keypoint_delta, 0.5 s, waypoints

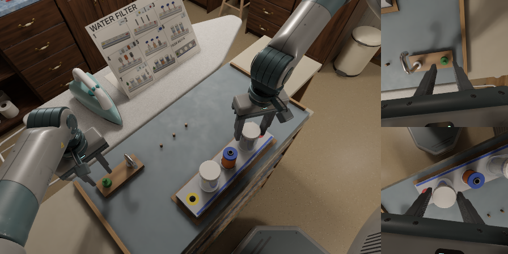R 158 610 377, 0 100 0, -98 0 -22, 68. L -284 636 260, 0 100 0, -71 0 -70, 43. Base. Camera 738, -3 83 55, 100 3 0

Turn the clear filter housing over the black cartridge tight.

R501501500466499535532499463 L500500500 B500500500
